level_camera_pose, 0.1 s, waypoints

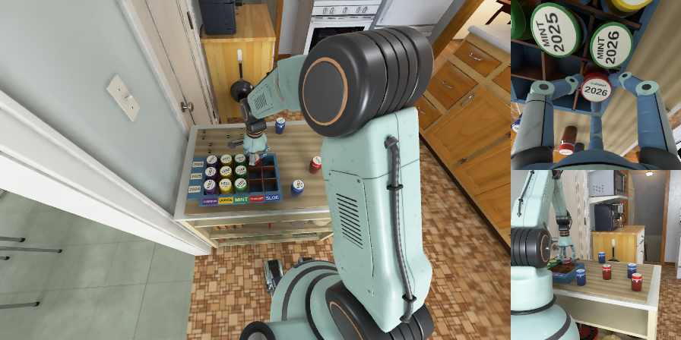R -4 588 430, -1 100 0, 19 0 98, 41, tips 0 -28 146, 25 15 146, -24 14 146. Base. Head -4 58. Camera 684, 0 85 53, 100 0 0
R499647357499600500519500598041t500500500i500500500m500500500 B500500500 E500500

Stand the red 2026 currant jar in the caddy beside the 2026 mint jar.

R499647358499600500519500598026t500501500i499500500m501500500 E500499
